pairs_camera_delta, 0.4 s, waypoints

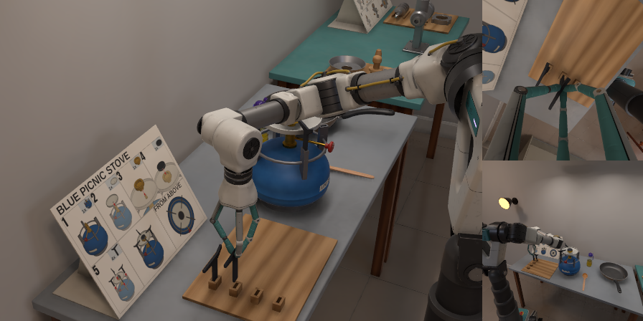R -11 208 1457, -2 84 53, 91 24 -34, 0, tips 0 -9 198, 4 4 198, -3 4 198. Base. Camera 1089, 1 -85 -53

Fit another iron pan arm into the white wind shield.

position x=+18 y=-169 z=-21 rotation rx=-0.1 ry=-7.5 rz=-5.2 grip=+32 thumb thumb_x=+0 thumb_y=+23 thumb_z=-10 index index_x=-26 index_y=-17 index_z=-15 middle middle_x=+27 middle_y=-18 middle_z=-16 | base forward=+0 left=+0 turn_left=+0.0
